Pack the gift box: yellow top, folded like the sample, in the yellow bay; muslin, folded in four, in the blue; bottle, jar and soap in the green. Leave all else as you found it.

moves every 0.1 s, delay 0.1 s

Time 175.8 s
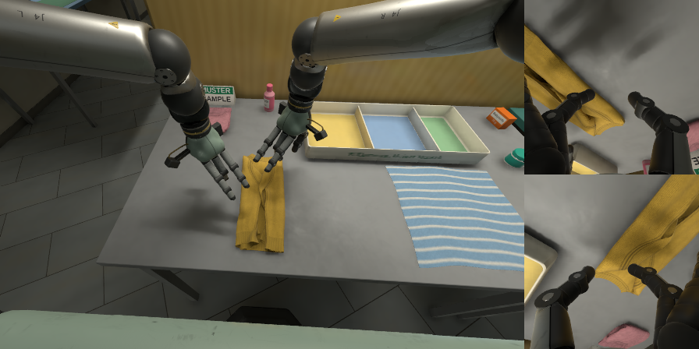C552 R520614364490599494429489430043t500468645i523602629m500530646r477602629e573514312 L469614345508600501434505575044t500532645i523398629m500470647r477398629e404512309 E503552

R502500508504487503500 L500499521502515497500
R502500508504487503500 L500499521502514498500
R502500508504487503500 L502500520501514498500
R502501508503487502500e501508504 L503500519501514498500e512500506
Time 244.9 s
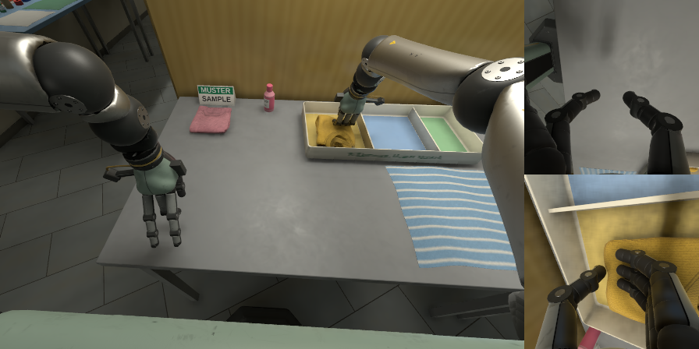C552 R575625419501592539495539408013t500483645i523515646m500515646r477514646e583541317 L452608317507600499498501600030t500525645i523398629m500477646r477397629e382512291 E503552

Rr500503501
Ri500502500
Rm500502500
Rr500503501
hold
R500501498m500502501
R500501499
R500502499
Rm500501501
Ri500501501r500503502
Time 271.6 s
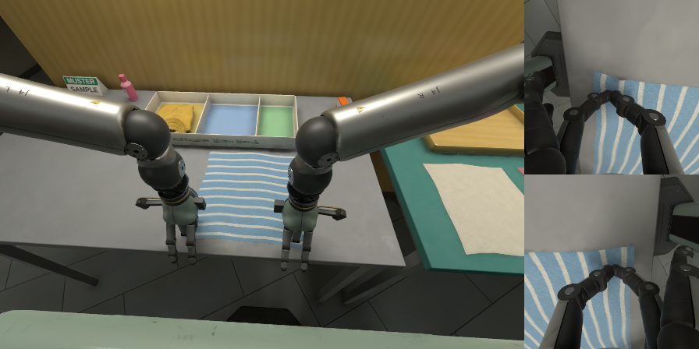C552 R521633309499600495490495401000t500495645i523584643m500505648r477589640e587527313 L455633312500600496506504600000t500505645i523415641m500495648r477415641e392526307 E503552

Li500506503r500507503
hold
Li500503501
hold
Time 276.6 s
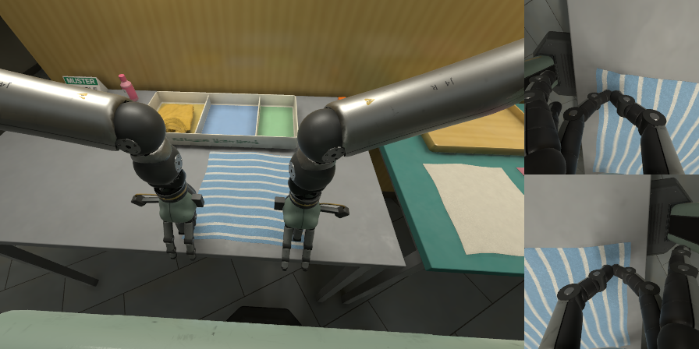C552 R521628309499600495490495401000t500493645i523588641m500507648r477591638e588524312 L455629311500600496506504600000t500507645i523418643m500493648r477418643e391523305 E503552

Rt500501498m500496497 Lt500483491i500498499m500527484r500498500
Rt500503498m500494497 Lt500486493i500507504m500523488r500507504
Ri500504497m500493497r500504497 Lt500495497i500507504m500510495r500507504
Ri500502498r500502498 Lt500499499i500506503m500505498r500505503
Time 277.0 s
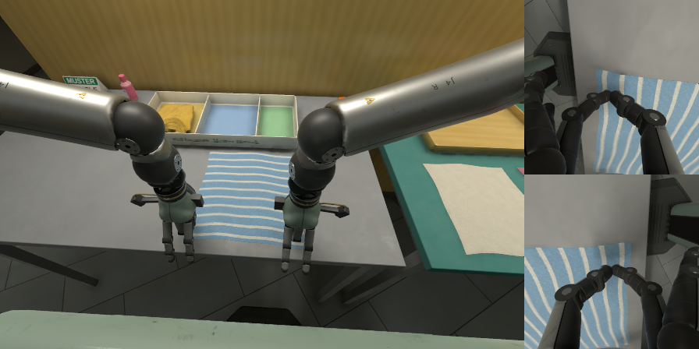C552 R521628308499600495490495401000t500493644i523596635m500506647r477595635e588524312 L455629311499600496506504600000t500506645i523417642m500494647r477417642e391523305 E503552

Rt500503499i500501499 Li500499499r500499499
Rm500495498 Li500495498m500506497r500496497
Ri500498501r500498501 Li500493497m500505497r500494497
Rt500497500i500499500m500501499r500501500 L501500499t500503499i500492496m500499498r500492495
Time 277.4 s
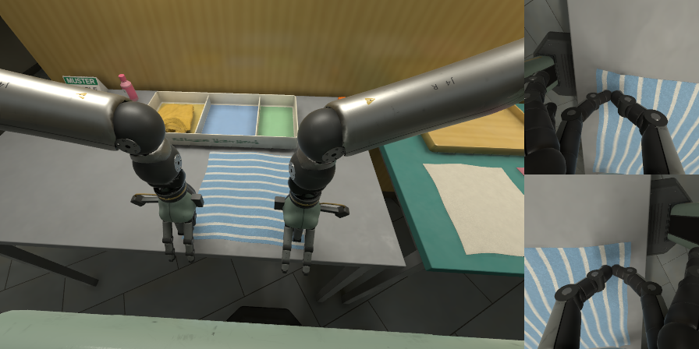C552 R521628308499600495490495401000t500493644i523596635m500506647r477596634e588524312 L455629311499600496506504600000t500507645i523413641m500493647r477414641e391523305 E503552

R500502498t500487501i500504497m500512500r500504497 L501501499t500513500i500489492m500488500r500489493
R500503498501500500500t500481500i500507494m500519500r500507495 L500502499501500500500t500519500i500489492m500482500r500487491
R500503498t500483500i500506495 L500503499t500517500i500490492r500489491
R501502498501500500500m500510500 L501503498t500511500r500494495
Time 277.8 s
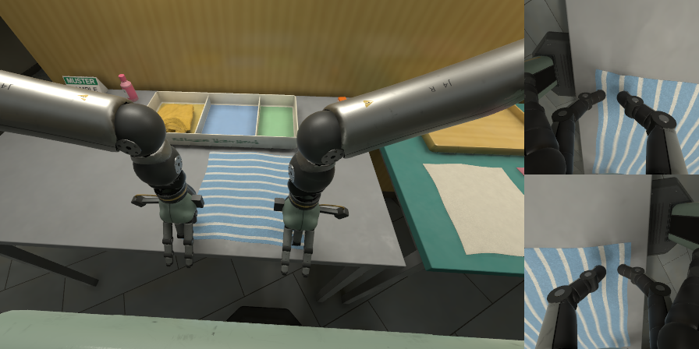C552 R521630308499600496490496401026t500478645i523601631m500522647r477602630e587525312 L455630311500600497506503600025t500522645i523400632m500479647r477400631e391524305 E503552

R501503498t500495500 L501502498t500505500r500497497
R500503499501500500500m500501500r500502498 L500502499501500500500i500498498
R500503499 L500502499i500497497
R500502498t500501500 L501502499r500497497
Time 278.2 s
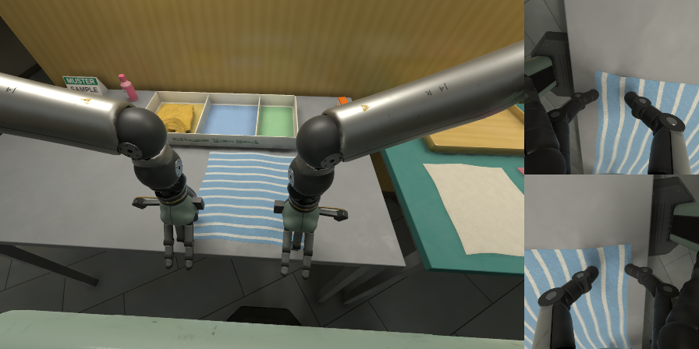C552 R521631308499600497490497401034t500473645i523602629m500525647r477601631e587526313 L455631311500600497506503600034t500527645i523400631m500475647r477400631e391525306 E503552

R500502498501500500500m500499499 L501502499t500499500m500501500
R500503498 L501502499
R500503498 L500502499501500500500
hold
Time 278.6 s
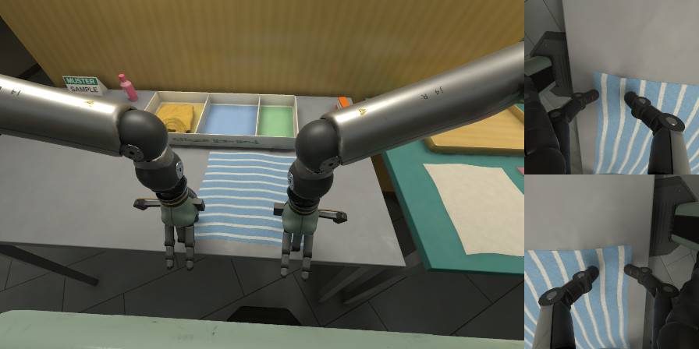C552 R521632307499600498490498400032t500474645i523602629m500524646r477601631e586527313 L455632311500600498506502600032t500526645i523400631m500476647r477400631e391525306 E503552

hold
hold
R501500499 L501500499
R501501499 L501501499
R501502499 L501502499
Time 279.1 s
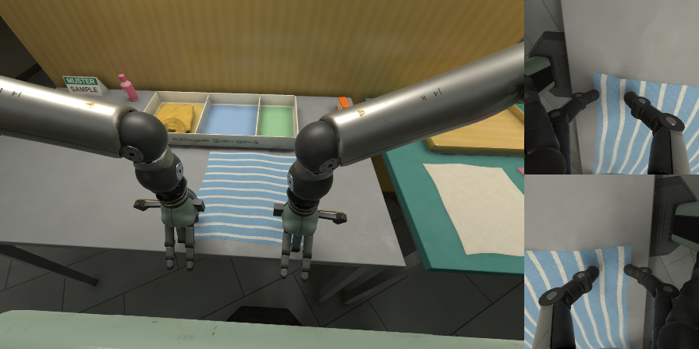C552 R521633307499600498490498400032t500474645i523602629m500524646r477601631e586527313 L455633311500600498506502600032t500526645i523400631m500476647r477400631e391526306 E503552

R500502499 L500502499
R500503499 L500502499
L500502499
L501503499
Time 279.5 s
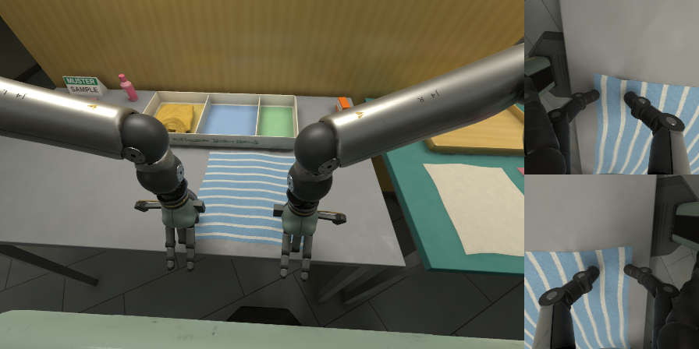C552 R521633308499600499490499400031t500475644i523602629m500524646r477601631e586528314 L455634311500600498506502600032t500526645i523400631m500476646r477400631e391527307 E503552

hold
R501503499
Rt500500501 L500502500
hold
Rt500499501 Lt500500501
Rt500499501 Lm500499501
hold
L500502499
Rt500498501
R500503498500500499500
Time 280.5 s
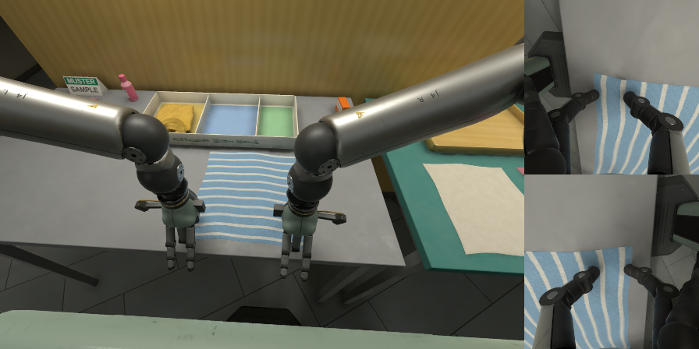C552 R521633308499600499490499400031t500475645i523602629m500524646r477601631e586528314 L455634311500600498506502600031t500525645i523400631m500476647r477400631e391527307 E503552

R500502498501500499500
R501502498501499500500
Rt500498501 Lt500501500
R501502499501500500500m500500501
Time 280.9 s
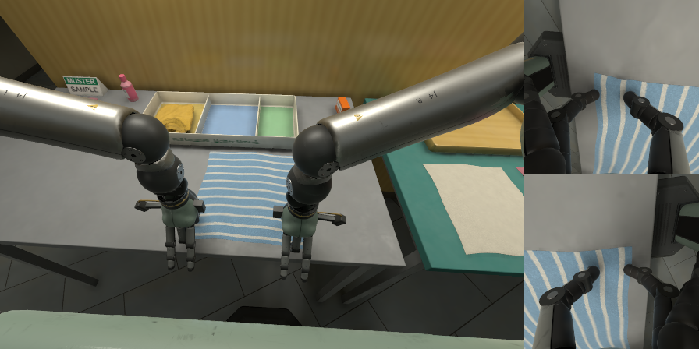C552 R521633308500600501491501400031t500475645i523602629m500524646r477601631e585527314 L455634311500600498506502600031t500525645i523400631m500476647r477400631e391527307 E503552

hold
Rt500498501
R501503499m500501501
hold
Lt500501501
hold
Rm500502501
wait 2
Rt500504500m500498501r500502498 Lt500496500i500498498m500503500r500498498
R501502499t500506500m500496501 Lt500495500m500505500
